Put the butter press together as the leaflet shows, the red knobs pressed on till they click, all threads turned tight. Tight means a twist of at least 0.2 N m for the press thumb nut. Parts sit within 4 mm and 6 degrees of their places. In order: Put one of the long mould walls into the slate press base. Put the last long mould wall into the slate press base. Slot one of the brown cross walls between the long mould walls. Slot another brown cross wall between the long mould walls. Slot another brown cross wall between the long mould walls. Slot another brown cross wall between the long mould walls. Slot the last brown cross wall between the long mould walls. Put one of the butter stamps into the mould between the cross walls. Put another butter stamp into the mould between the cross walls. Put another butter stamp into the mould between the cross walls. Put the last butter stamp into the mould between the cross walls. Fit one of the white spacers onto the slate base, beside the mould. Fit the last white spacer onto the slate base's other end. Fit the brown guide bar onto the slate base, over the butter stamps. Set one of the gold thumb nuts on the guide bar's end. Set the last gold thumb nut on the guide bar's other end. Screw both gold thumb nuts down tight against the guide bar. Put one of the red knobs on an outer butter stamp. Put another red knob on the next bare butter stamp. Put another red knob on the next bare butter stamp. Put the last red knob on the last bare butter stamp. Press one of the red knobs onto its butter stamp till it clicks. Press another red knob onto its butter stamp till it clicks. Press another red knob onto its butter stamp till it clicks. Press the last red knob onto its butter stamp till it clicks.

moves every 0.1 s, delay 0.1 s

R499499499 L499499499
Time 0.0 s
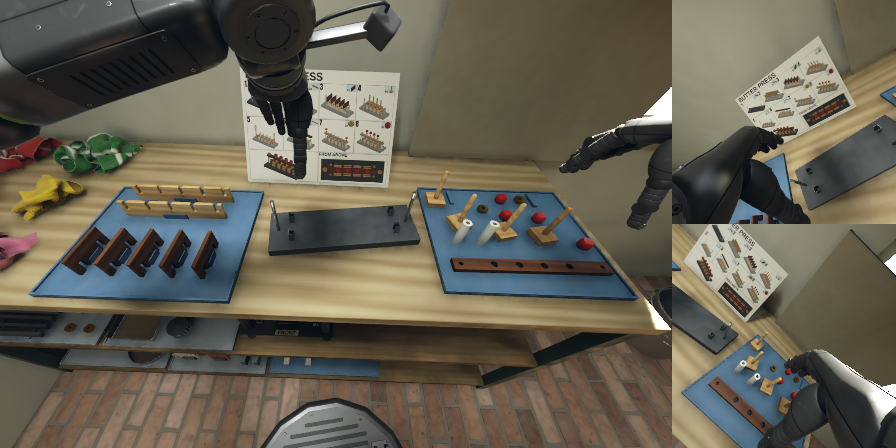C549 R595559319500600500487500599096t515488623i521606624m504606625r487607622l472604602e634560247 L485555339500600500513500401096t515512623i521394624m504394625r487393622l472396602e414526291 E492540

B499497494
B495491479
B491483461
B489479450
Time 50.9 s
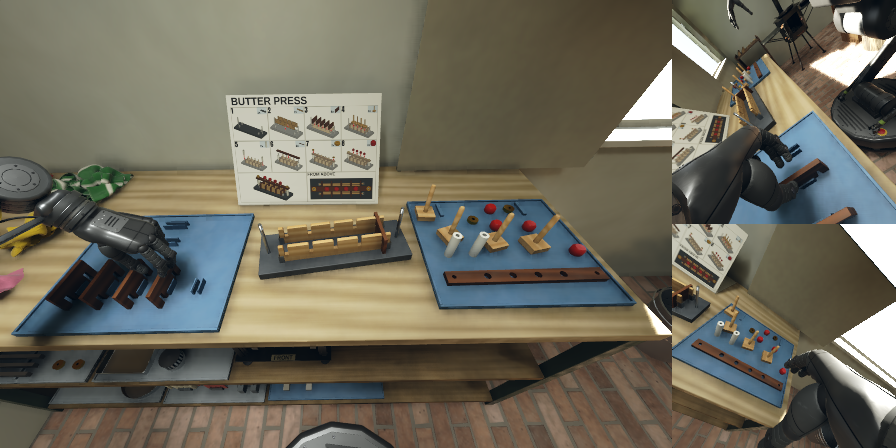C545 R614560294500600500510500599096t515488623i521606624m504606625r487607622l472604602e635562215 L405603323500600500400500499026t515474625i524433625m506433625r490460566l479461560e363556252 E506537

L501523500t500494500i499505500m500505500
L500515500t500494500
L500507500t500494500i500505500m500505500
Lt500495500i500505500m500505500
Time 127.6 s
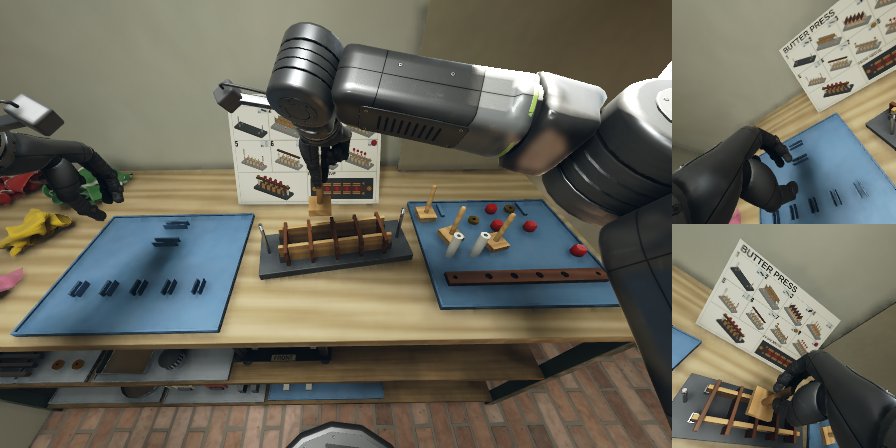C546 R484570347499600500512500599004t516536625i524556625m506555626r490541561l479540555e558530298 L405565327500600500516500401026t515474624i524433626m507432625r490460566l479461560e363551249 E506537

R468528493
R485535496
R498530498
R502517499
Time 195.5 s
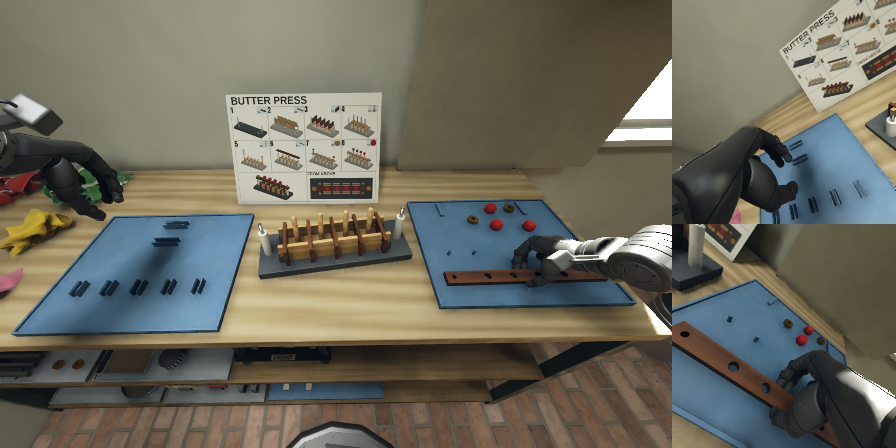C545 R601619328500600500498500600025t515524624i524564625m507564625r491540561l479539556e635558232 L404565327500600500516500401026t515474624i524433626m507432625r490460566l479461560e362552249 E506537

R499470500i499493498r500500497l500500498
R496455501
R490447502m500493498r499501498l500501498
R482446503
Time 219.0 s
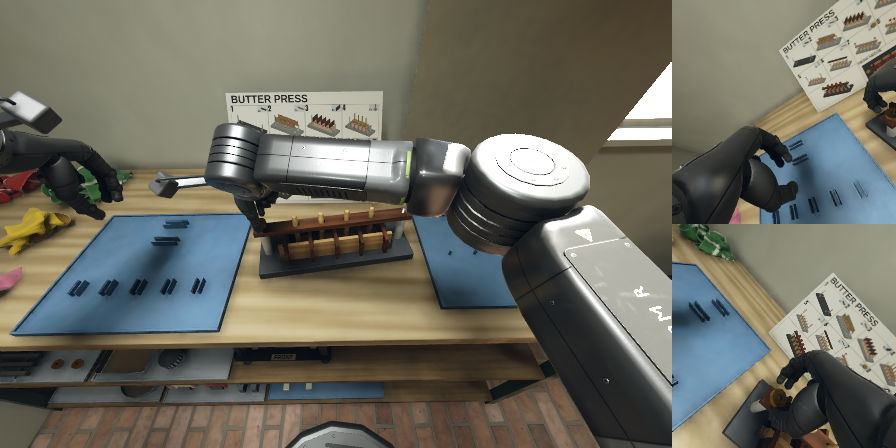C546 R457588343500600500471500596037t515521624i524572625m506573626r490540566l478539560e544540300 L405565327500600500516500401026t515474624i524433626m507432625r490460566l479461560e363551249 E506537

R547477510
R552486511500502500500e543494499
R555492512500504500500e543495497
R554494512500506500500
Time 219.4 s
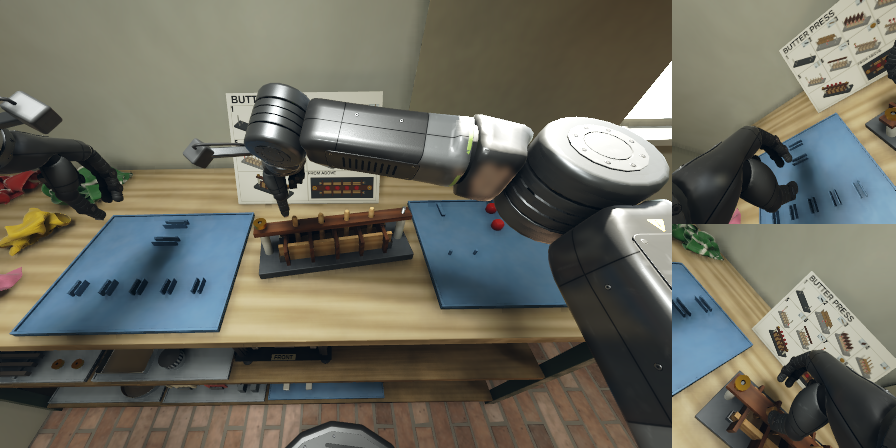C546 R476580347500600501473499596042t515519624i524575625m506576626r490540566l478539560e562537300 L405565327500600500516500401026t515474624i524433626m507432625r490460566l479461560e363551249 E506537

R555497512499507500500
R555498512499506500500
R556499512500505500500e539502490
R556499512500504500500e537500488
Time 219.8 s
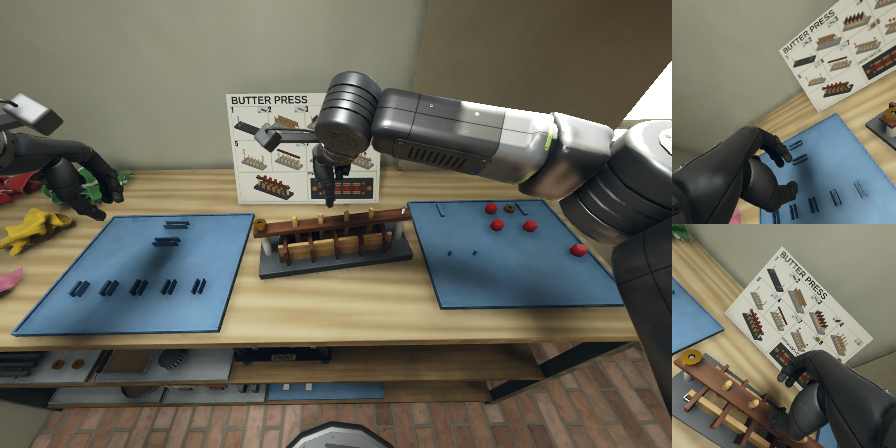C545 R498580353499600500481500598042t515519624i524575625m506576626r490540566l478539560e579539297 L405565327500600500516500401026t515474624i524433626m507432625r490460566l479461560e363552249 E506537

R555499512500504500500
R555498512500504500500
R556499512500504499500
R555499512500503499500
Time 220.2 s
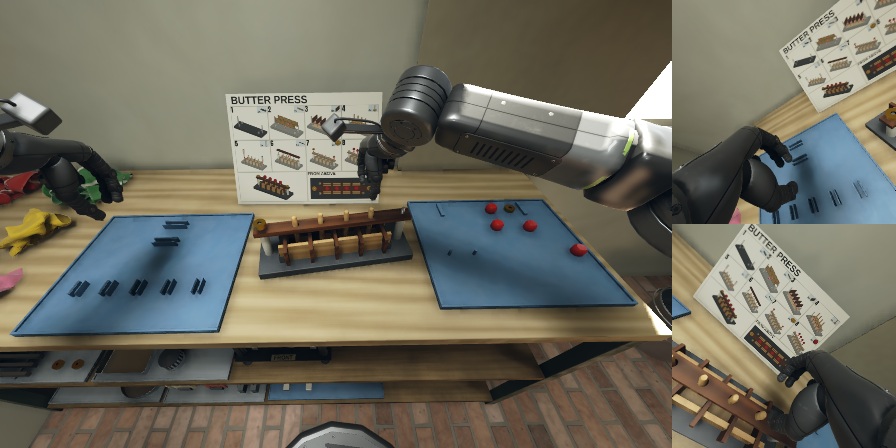C545 R518580357499600500486500599042t515519624i524575625m506576626r490540566l478539560e590540292 L404565327500600500516500401026t515474624i524433626m507432625r490460566l479461560e363551249 E506537

R555499512500504500500e527504484
R555499512500504500500e525501483
R555499511500504500500
R555499511500504500500
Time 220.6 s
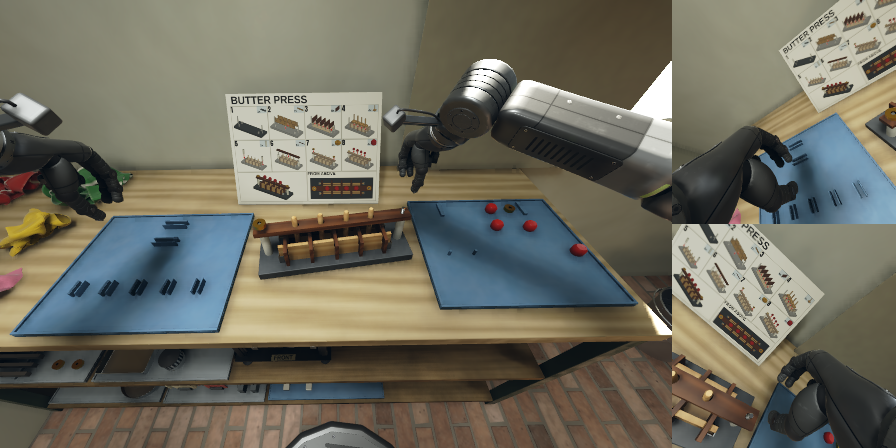C545 R543580363500600500492500600042t515519624i524575625m506576626r490540566l478539560e604542284 L404565327500600500516500401026t515474624i524433626m507432625r490460566l479461560e362551248 E506537

R556500512500504500500
R556499513500504500500
R555499512500504500500
R556499512501504500500e511500490
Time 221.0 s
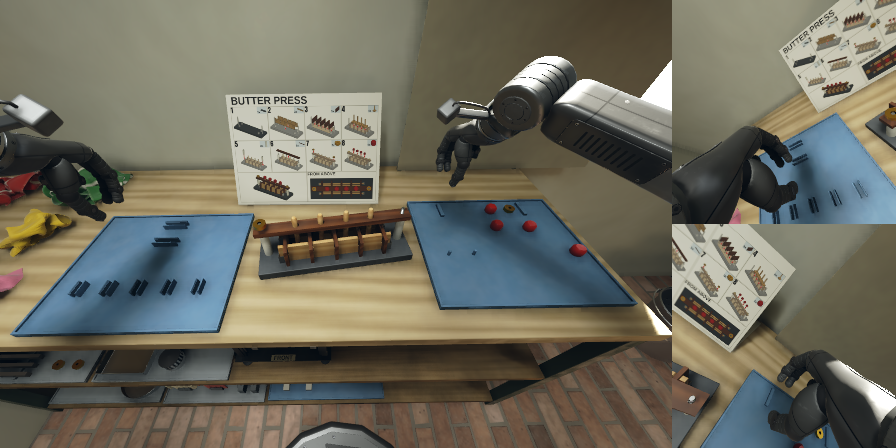C545 R565580369500600500498500600042t515519624i524575625m506576626r490540566l478539560e610545279 L404565327500600500516500401026t515474624i524433626m507432625r490460566l479461560e362552248 E506537

R555499511501504500500
R556499512501505499500
R554502512500505500500
R555504512500506500500
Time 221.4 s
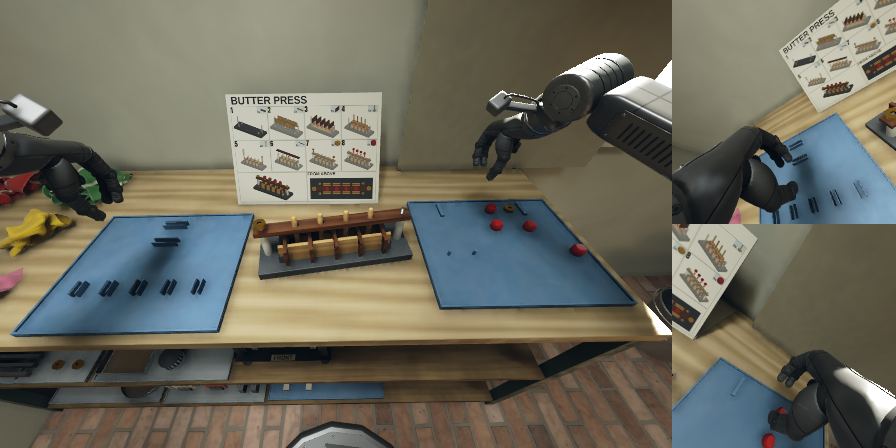C545 R588580374500600500504500600042t515519624i524575625m506576626r490540566l478539560e613545276 L404565327500600500516500401026t515474624i524433626m507432625r490460566l479461560e362551248 E506537

R553508511500505500500
R552512511501504499500
R547522510501503499500
R539531508
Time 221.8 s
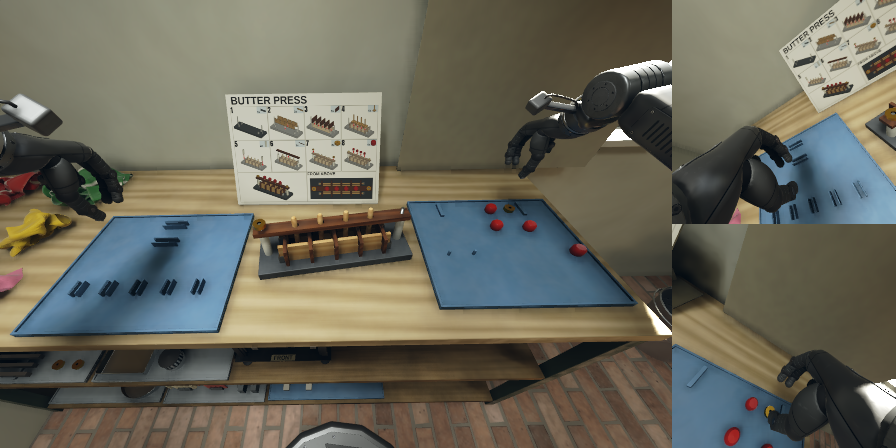C545 R610584379500600500510500599042t515519624i524575625m506576626r490540566l478539560e612549278 L404565327500600500516500401026t515474624i524433626m507432625r490460566l479461560e362551248 E506537

R525544505e496517505
R511550502
R502548499
R500540498
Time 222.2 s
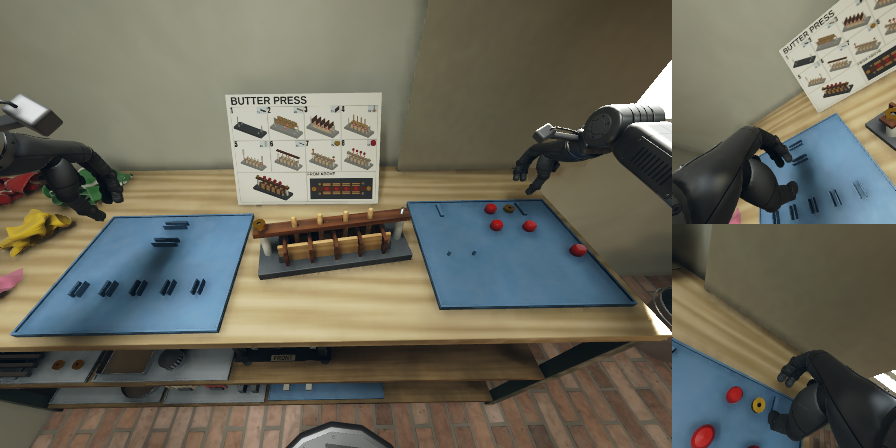C545 R618600381500600500511500599042t515519624i524575625m506576626r490540566l478539560e610555279 L404565327500600500516500401026t515474624i524433626m507432625r490460566l479461560e362551248 E506537

R500522499
R500510499500500500500
hold
R499499499
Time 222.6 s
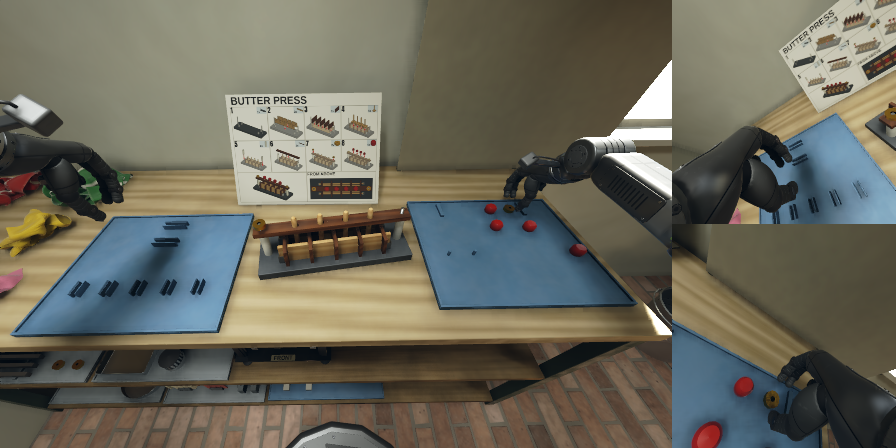C545 R618612381500600500511500599042t515519624i524575625m506576626r490540566l478539560e610560279 L404565327500600500516500401026t515474624i524433626m507432625r490460566l479461560e362551248 E506537

hold
hold
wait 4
R499499499
hold
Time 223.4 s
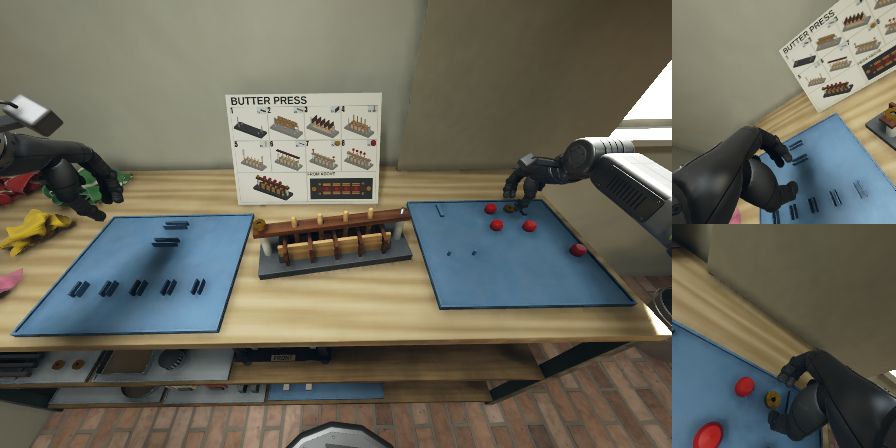C545 R618612381500600500511500599042t515519624i524575625m506576626r490540566l478539560e610560279 L404565327500600500516500401026t515474624i524433626m507432625r490460566l479461560e362551248 E506537

R500499499
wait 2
R500508499
R500517499t500503500i500497500m500496500
R501519499t500506500i500495500m500494500
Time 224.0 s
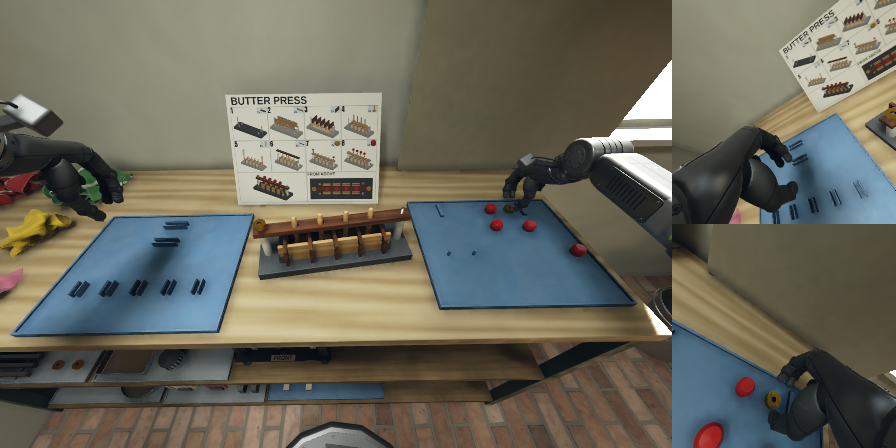C545 R618614381500600500511500599042t515519624i524575625m506576626r490540566l478539560e610562279 L404565327500600500516500401026t515474624i524433626m507432625r490460566l479461560e362552248 E506537

R501513499i500495500m500494500
R500506499t500504500i500495500m500494500
Rt500504500i500495500m500494500
Ri500495500m500494500
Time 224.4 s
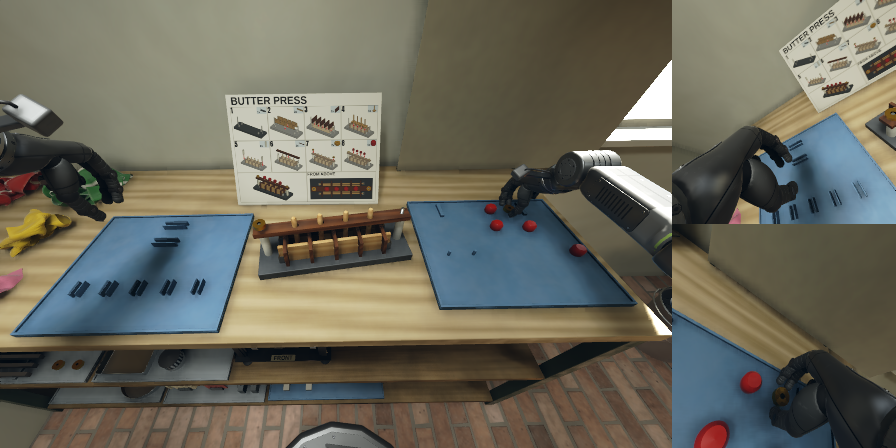C545 R618619381500600500511500599030t515524624i524569625m506569626r490540566l478539560e609564279 L404565327500600500516500401026t515474624i524433626m507432625r490460566l479461560e362551248 E506537

Rt500504500i500494500m500494500
Rt500504500i500494500m500494500
Rt501500500i500494500m500499500
Rt500499500i500494500
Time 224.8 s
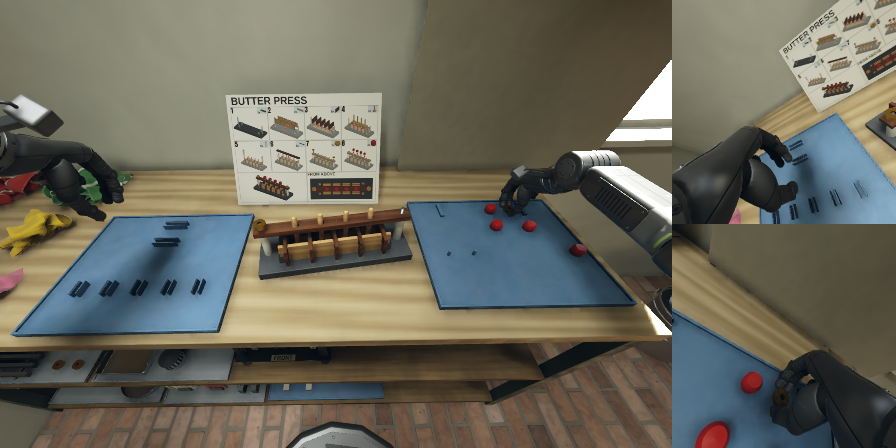C545 R618618381500600500511500599021t515526625i524562626m506563626r490540566l478539560e609564280 L404565327500600500516500401026t515474624i524433626m507432625r490460566l479461560e362552249 E506537

Rt500506499i499498499m500497499l500500499
Rt500511498i499498499m500495498r500500497l501500497
hold
Rt501510498i499496499m500495498r500500497
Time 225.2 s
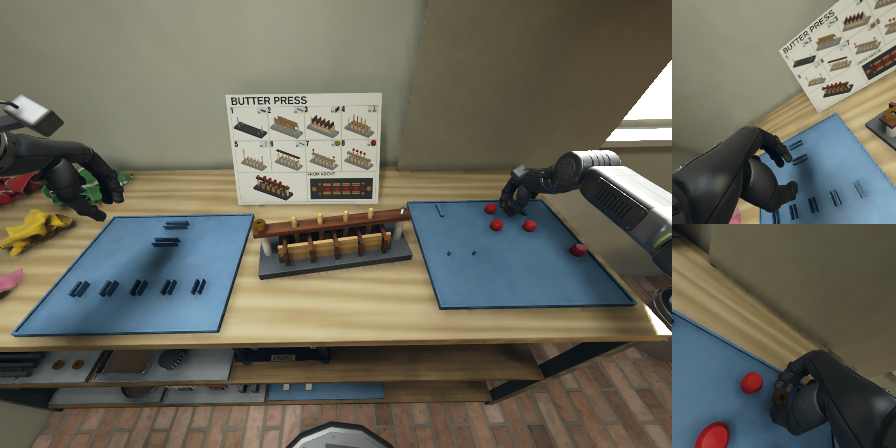C545 R618619381500600500511500599020t515527625i524561626m506562626r490540564l479539558e609564280 L404565327500600500516500401026t515474624i524433626m507432625r490460566l479461560e362552249 E506537

R501496499r500500497l500500498 L505499501500496500500t500505500i500495500m500495500
R501486499r500500497l500500498 L513500503500488500500
R500470499 L520500505500483500500e508499532
R496454498r500501498l500501498e506477497 L522499505500481500500t500501500
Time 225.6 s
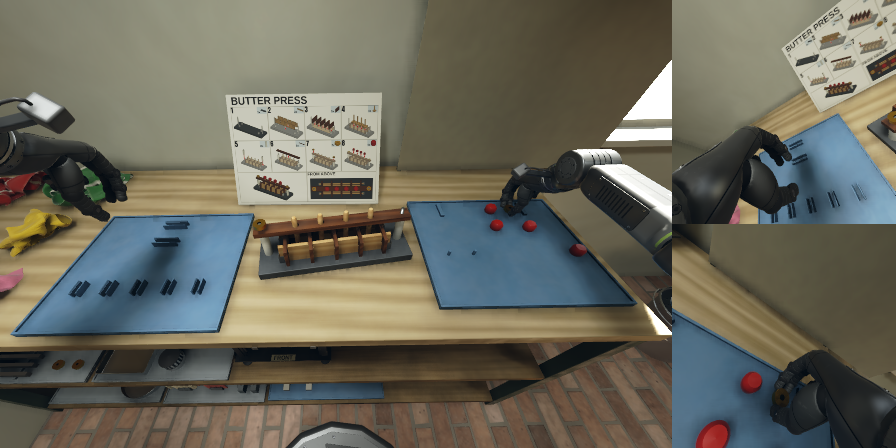C545 R618617381500600500511500599020t515527625i524561626m506562626r491540561l479539556e610563279 L406565328500600500523500403033t515478624i524430626m507429625r490460566l479461560e363552252 E506537

R489447495e507473495 L522498505500480500500
R479447492 L522500505500480501500
R469455489500499500500r499501498l500501498 L521501506500481501500e518495537
R461462488500496501500 L521501506500481500500e516481528
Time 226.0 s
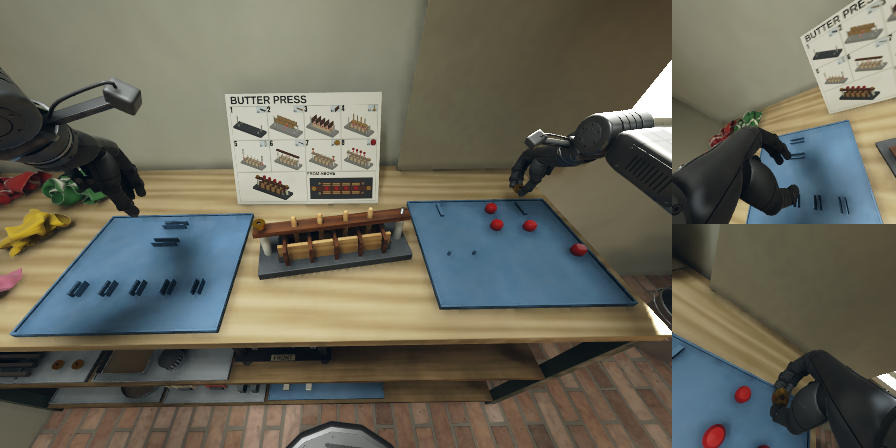C546 R612595379500600501511499599020t515527625i524561626m506562626r491540559l479540554e613551276 L416566331500600500552500414036t515479624i524428626m507427625r490460566l479461560e371550271 E506537

R455470485499493501500 L521500506500481500500e516467522
R450476484499489500500t500509498r500502499e501494499 L521499505500480500500e518460519
R448482483500488500500e501492498 L521500505500480500500e521460518
R447487483500488501500 L519501505500480500500e523464517
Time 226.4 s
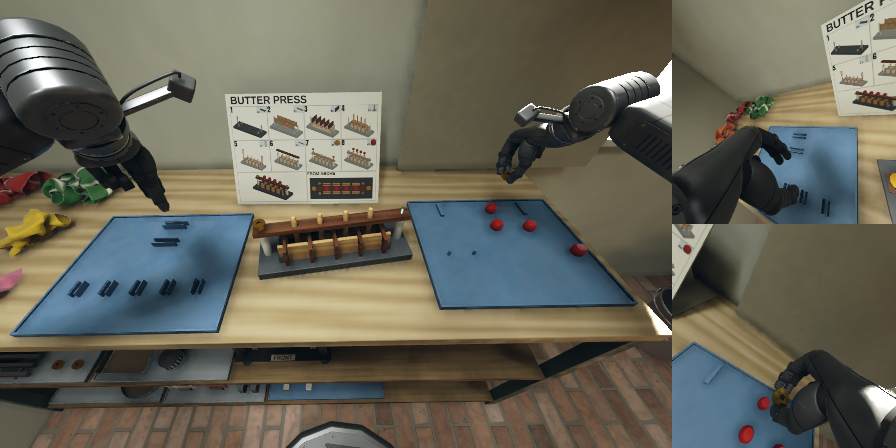C546 R593584373500600500500500600020t515527625i524561626m506562626r490542557l478541552e615547274 L425566333500600500573500432036t515479624i524428626m507427625r490460566l479461560e378536279 E506537

R447490483500490501500 L518501505500481500500e524468516
R445493482499491500500 L518501505500481500500e526471516
R444493482500491500500 L518500505500481500500e528473516
R446495482500490500500 L517501504500481500500e530477516
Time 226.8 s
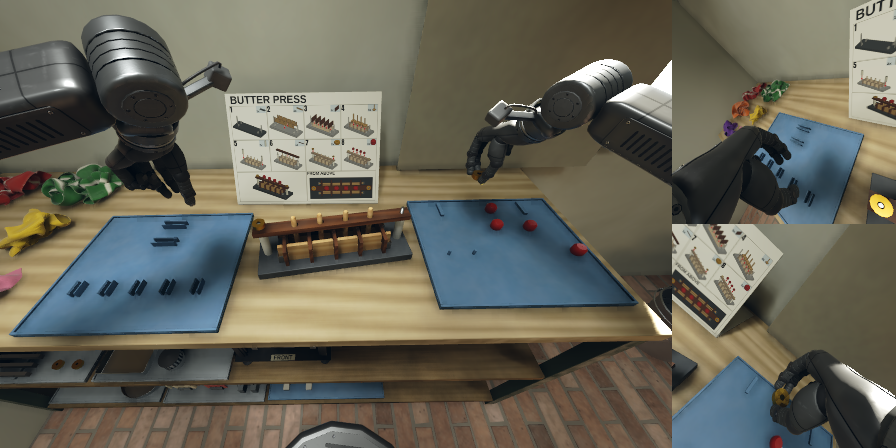C546 R571580366500600500486500599020t515527625i524561626m506562626r490543557l478541552e613545275 L432567336500600500589500454036t515479624i524428626m507427625r490460566l479461560e389523285 E506537

R446496483500489501500 L517501504500480500500e530480515
R446496483499488501500 L517501504500480500500e529482513
R445498482499489500500 L516501504500481500500e528485512
R446501482500493500500 L515501504500481500500e526487510
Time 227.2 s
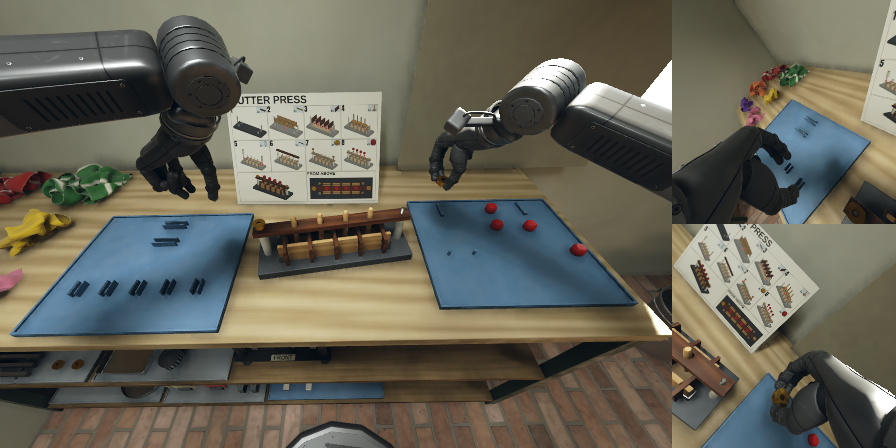C546 R551579361500600500472500596020t515527625i524561626m506562626r490543557l478541552e610544279 L438567338499600500597500478036t515479624i524428626m507427625r490460566l479461560e398517290 E506537

R457511485 L515502503500481500500e527490511
R477524492 L514502503500481500500e526492510
R493527497 L516503504500481500500e527491508
R500517499 L518503505500480500500e532488507
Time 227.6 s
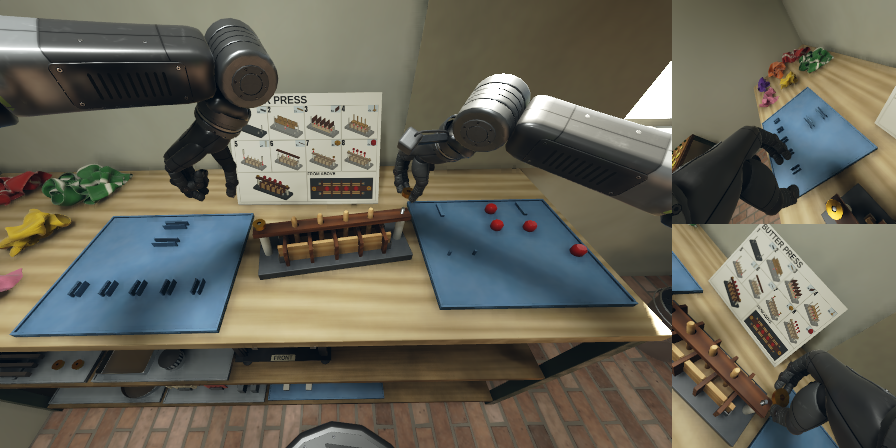C545 R534586355500600500467500594020t515527625i524561626m506562626r490543557l478541552e605546284 L445569340499600499600501508036t515479624i524428626m507427625r490460566l479461560e412512295 E506537

R501504499 L522510505501484500500e535490508
L526523506e534500512
L523534506e525512515
L512538504e513517514
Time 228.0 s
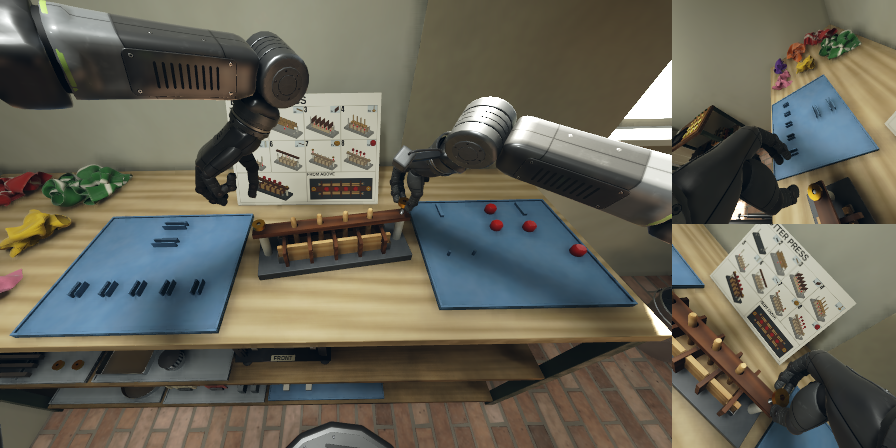C545 R534589355500600500466500594020t515527625i524561626m506562626r490543557l478541552e605547284 L455576342499600500597501526036t515479624i524428626m507427625r490460566l479461560e424511299 E506537

L502530500500500499500
L499516498
L499504498
L500500499
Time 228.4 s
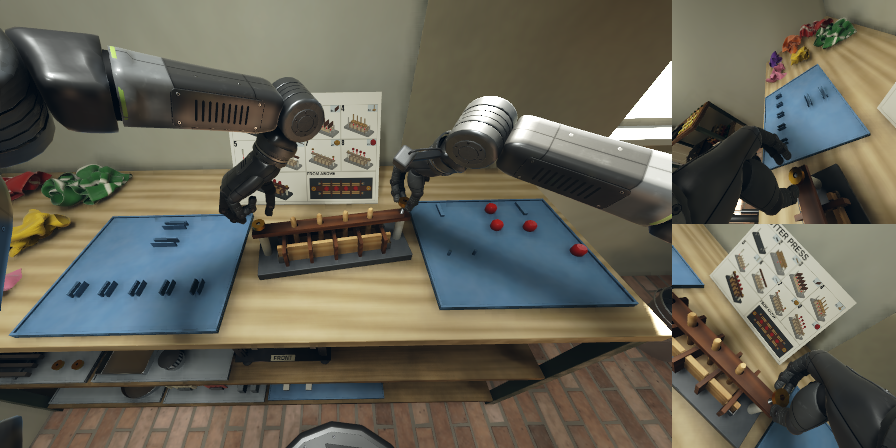C546 R534589355500600500466500594020t515527625i524561626m506562626r490543557l478541552e605547283 L457586343500600500597500526036t515479624i524428626m507427625r490460566l479461560e425515301 E506537

hold
hold
hold
R499499499
hold
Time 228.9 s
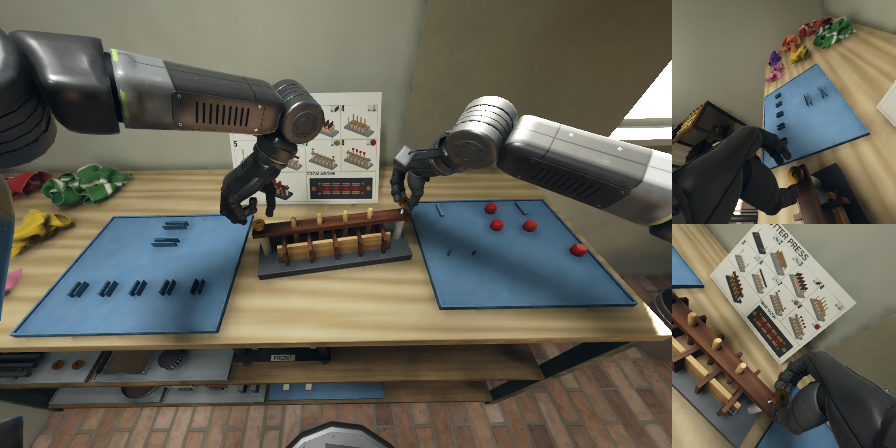C546 R534589355500600500467500594020t515527625i524561626m506562626r490543557l478541552e605547283 L457587343500600500597500526036t515479624i524428626m507427625r490460566l479461560e425515301 E506537

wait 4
L498499499
hold
hold
hold
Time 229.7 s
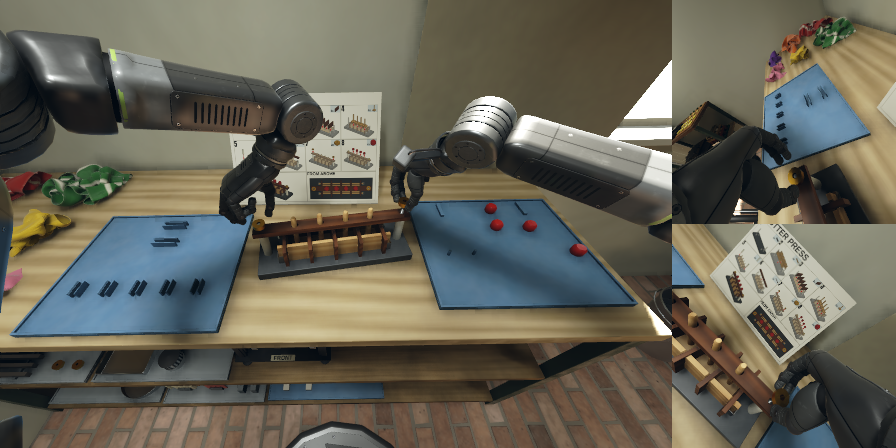C546 R534589355500600500467500594020t515527625i524561626m506562626r490543557l478541552e605547283 L456586343500600500597500526036t515479624i524428626m507427625r490460566l479461560e425515301 E506537

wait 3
R499500499
R499501498
R499503498
R499504498
R500504499
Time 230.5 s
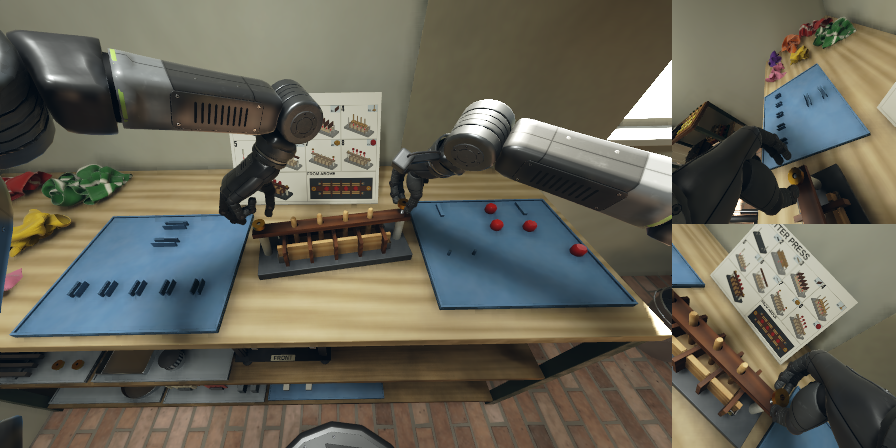C546 R534590355500600500467500594020t515527625i524561626m506562626r490543557l478541552e605547283 L456586343500600500597500526036t515479624i524428626m507427625r490460566l479461560e425515301 E506537

R500502499
R500502499
hold
R500501499
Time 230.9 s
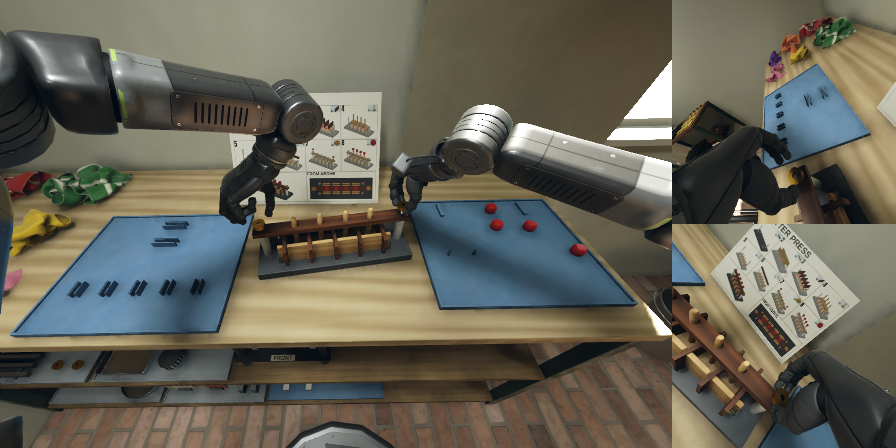C546 R534592355500600500467500594020t515527625i524561626m506562626r490543557l478541552e605548283 L456586343500600500597500526036t515479624i524428626m507427625r490460566l479461560e425515301 E506537

hold
hold
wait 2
R499502499
R499504499500503500500
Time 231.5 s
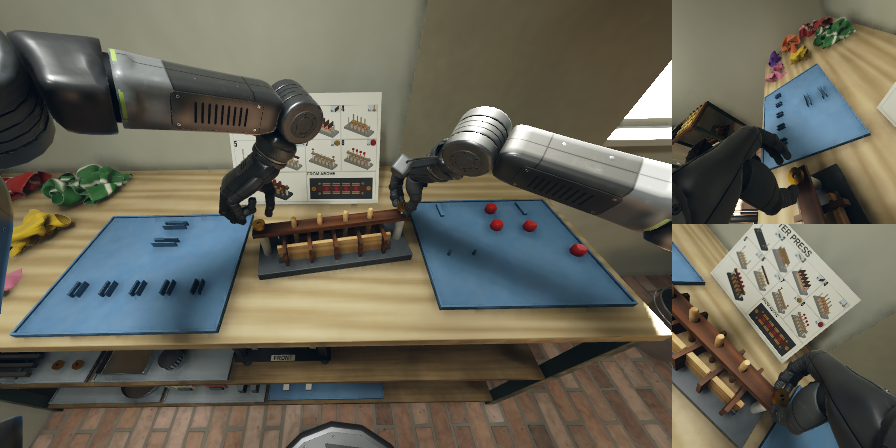C546 R534592355500600500467500594020t515527625i524561626m506562626r490543557l478541552e605548283 L456586343500600500597500526036t515479624i524428626m507427625r490460566l479461560e425515301 E506537

R499504499500519499500
R500501499500537499500t500509498i500497499m500496499
R499501499500547499500
R499501499500549500500e468493520
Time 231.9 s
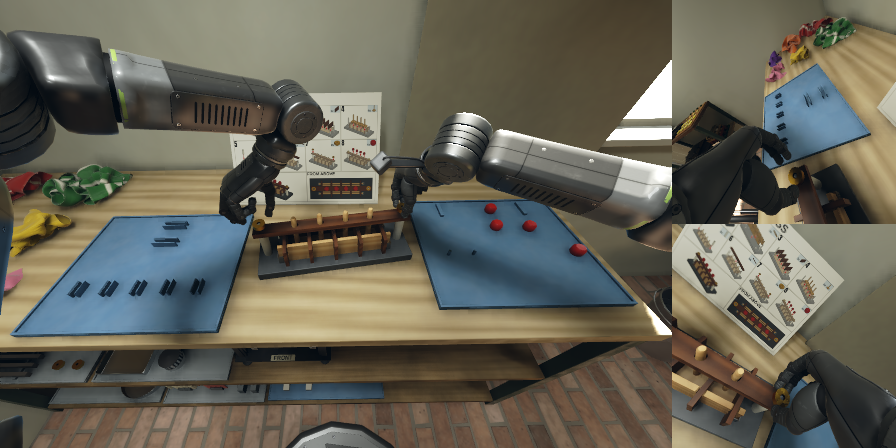C545 R534593355500600500508500600019t514527624i524561626m506563626r490543557l478541552e599547288 L456587343500600500597500526036t515479624i524428626m507427625r490460566l479461560e425515302 E506537

R500500499500550500500
R500500498500547499500t502507499m500496499
R499501498500531499500t501502500i500499500m500499500
Rt500499500i500501500m500501500
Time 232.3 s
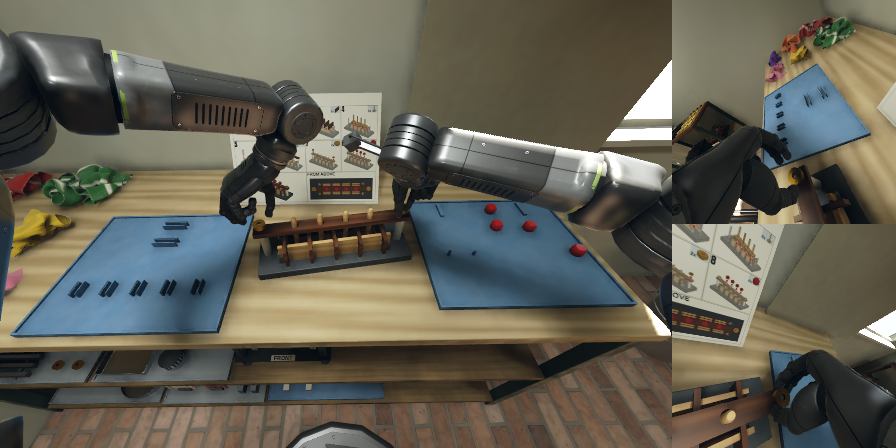C545 R534593355500600500563500578020t513527625i524561626m506564626r490543557l478541552e587546294 L456587343500600500597500526036t515479624i524428626m507427625r490460566l479461560e425515301 E506537

R499500498t500498500i500501500
Rt500498500i500502500m500501500
Rt500497500i500502500m500502500
Rt501495500i500507500m500506499r500499501l500500501
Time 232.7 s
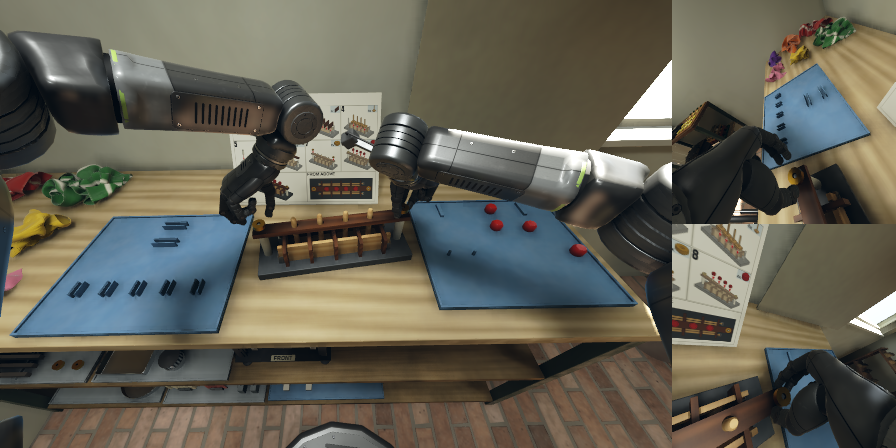C545 R534594355500600500564500577024t513526625i525563626m506565627r490543557l478541552e586546295 L456587343500600500597500526036t515479624i524428626m507427625r490460566l479461560e425515301 E506537

Ri499509500m500508499r500498504
Rt502498500i499506500m500506499r500500504l501498505
Rm500502500r500499503
Rt501501500m500499500r500500502l500500503
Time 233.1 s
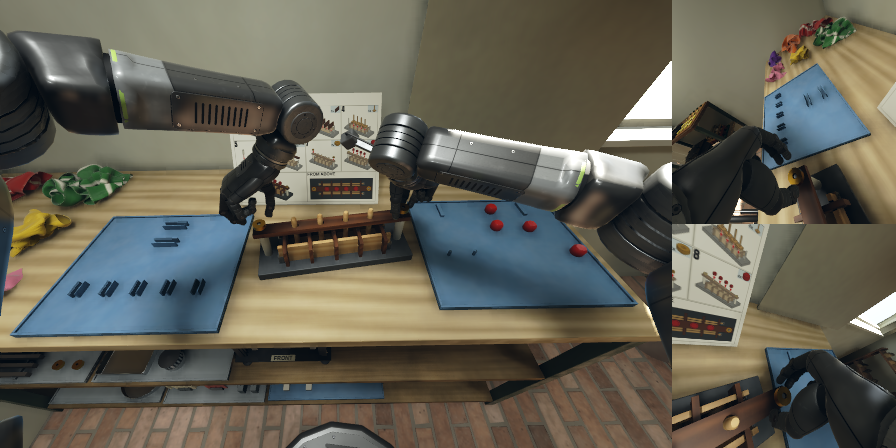C545 R534594355500600500564500577036t514521625i524571626m506573625r490542561l479540555e586546295 L456587343500600500597500526036t515479624i524428626m507427625r490460566l479461560e425515301 E506537

Rr500500502l500500503
Rr500500502l500500502
Rr500500502
Rr500500502l500500501
Rr500500502
R501499499t500501500i500499500m500499500r500499501 L500503499t500498500i500502500m500501500
R503500498r500499501 L500510498t501492499i500505499m500503499r500500499l500500499
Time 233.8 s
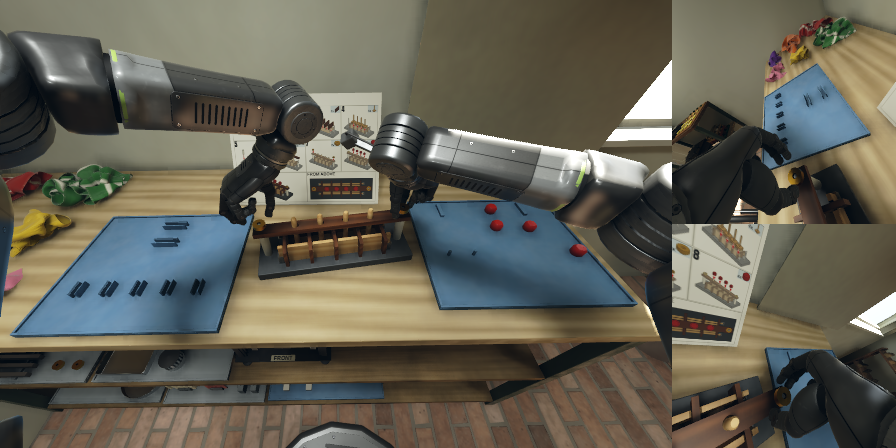C545 R534594355500600500564500577034t515522625i524571626m506572625r490541565l478539559e586546295 L456587343500600500597500526036t515479624i524428626m507427625r490460566l479461560e425515301 E506537

R503501498500488500500e513498494 L500515498t500497500i500502500m500501500r500500501l501500500
R502501499500466500500 L501517498t500501500i500499500m500501500
R501499499500449501500 L501513499i500498500r500500501
R501499498500442501500e540506476 Lt500502500
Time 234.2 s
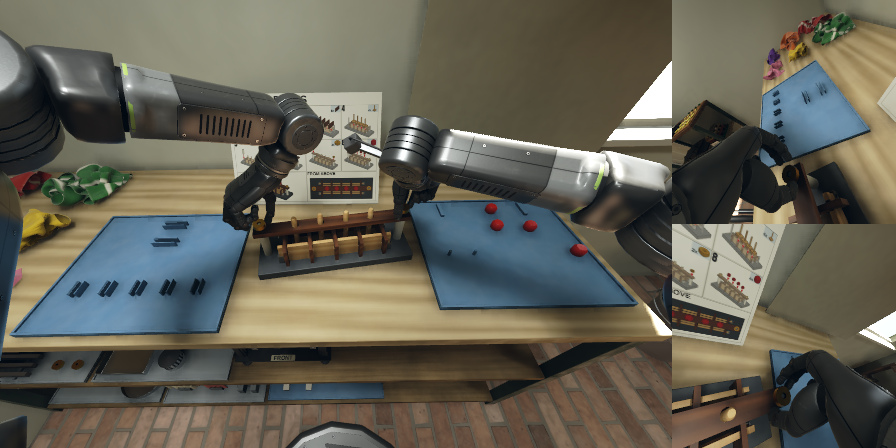C546 R535594355501600500539500592033t515523625i524570626m506571625r490540566l478539559e596546290 L456593343500600500597500526031t515476624i524430626m507429625r490460566l479461560e425518303 E506537

R501498498500444501500
R500498499501448501500e523503483
R500499500501451501500
R500498500501453501500
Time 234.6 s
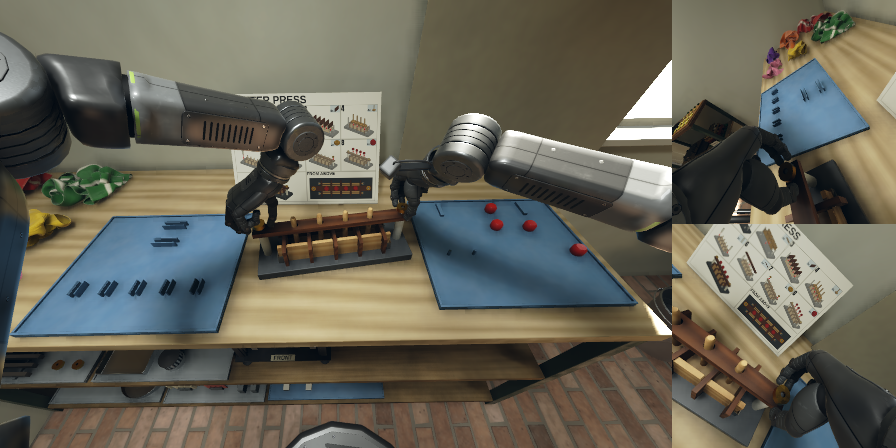C546 R534594355501600500464501593033t515523625i524570626m506571625r490540566l478539559e606548283 L456594343500600500597500526032t515477624i524430625m507429625r490460566l479461560e425518303 E506537

R500499500500454501500
R499499500500463501500
R499499499500480501500
hold
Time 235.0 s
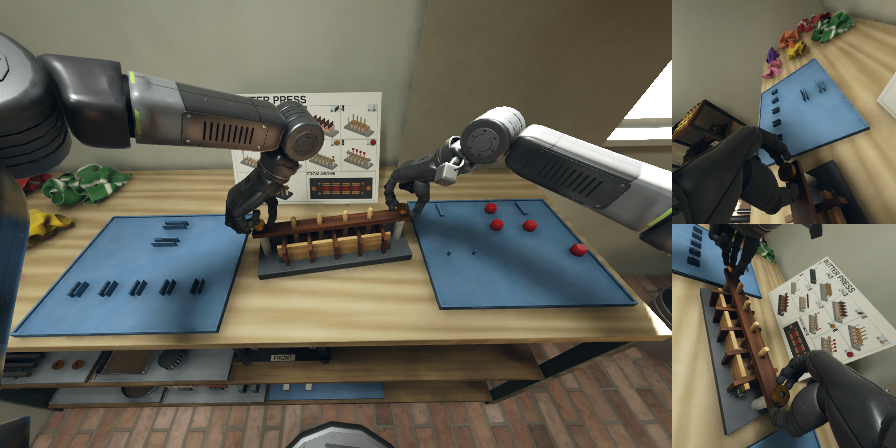C546 R534594355500600500419500559033t515523625i524570626m506571625r490540566l478539559e605553283 L456594343500600500597500526032t515477624i524430625m507429625r490460566l479461560e425518303 E506537

L500499498
R500498499501500500500t500505500i500493500m500495500 Lt500496500i500505500m500504500
hold
Rt500505500i500493500m500495500 Lt500496500i500505500m500505500
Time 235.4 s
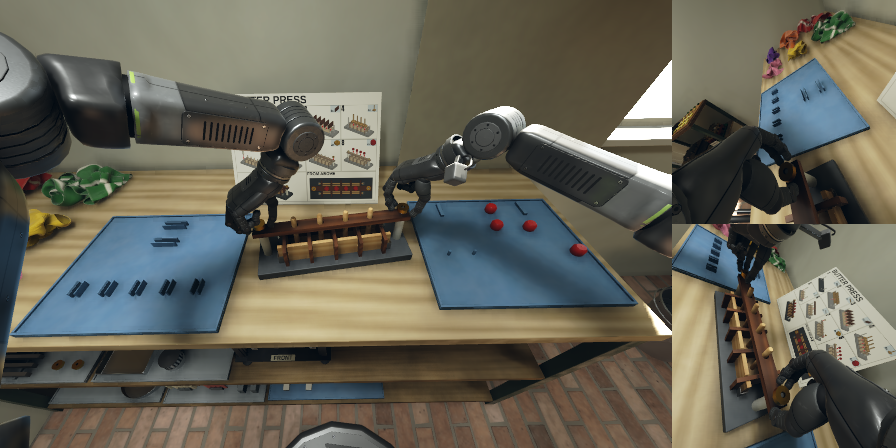C546 R534594355500600500418500558027t515525625i524567626m506568626r490540566l478539559e605553283 L456594343500600500597500526028t515475624i524432625m507431625r490460566l479461560e425518303 E506537

Rt500505500i500495500m500495500 Lt500496500i500505500m500505500
Rt500505500i500498499m500495500 Li500505500m500505500
Rt500500499m500495500 Lt500501500i499500500m500505500
Rt500504499i499494499m500499499 Lt500499500i500502500m500501500
